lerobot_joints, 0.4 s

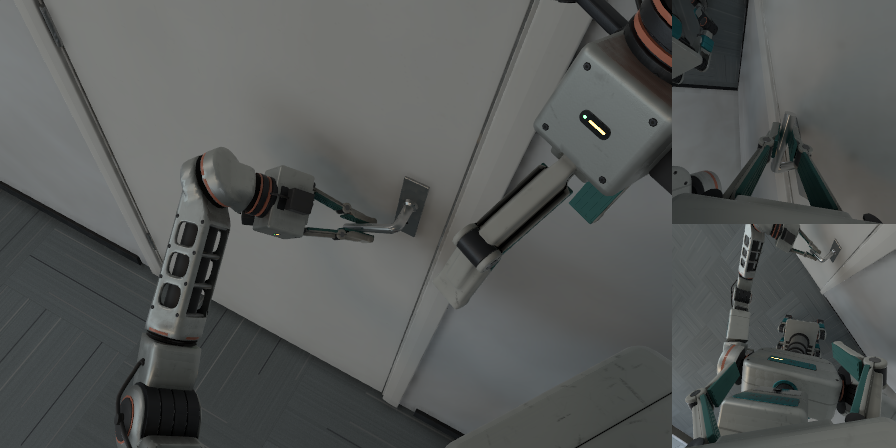R joints 170 5 -107 54 -74 150 164, 323 -6 1434, -5 21 -98, 32 -92 -21, 144. L joints 67 12 -35 70 -121 111 62, 620 -14 968, -22 -82 -53, 84 -43 33, 15. Torso joints 225. Camera 163 199 1824, 48 -17 -86, -28 -96 4
{"right_j1.pos": 169.5, "right_j2.pos": 4.6, "right_j3.pos": -106.7, "right_j4.pos": 54.4, "right_j5.pos": -74.0, "right_j6.pos": 149.8, "right_j7.pos": 163.9, "right_grip.pos": 100, "left_j1.pos": 66.9, "left_j2.pos": 11.8, "left_j3.pos": -35.4, "left_j4.pos": 70.4, "left_j5.pos": -120.7, "left_j6.pos": 110.9, "left_j7.pos": 62.0, "left_grip.pos": 10, "t1.pos": 224.6}

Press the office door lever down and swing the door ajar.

{"right_j1.pos": 169.7, "right_j2.pos": 4.6, "right_j3.pos": -106.7, "right_j4.pos": 54.4, "right_j5.pos": -74.1, "right_j6.pos": 150.0, "right_j7.pos": 163.8, "right_grip.pos": 100, "left_j1.pos": 66.2, "left_j2.pos": 13.8, "left_j3.pos": -36.0, "left_j4.pos": 73.2, "left_j5.pos": -119.8, "left_j6.pos": 113.1, "left_j7.pos": 62.2, "left_grip.pos": 0, "t1.pos": 224.1}
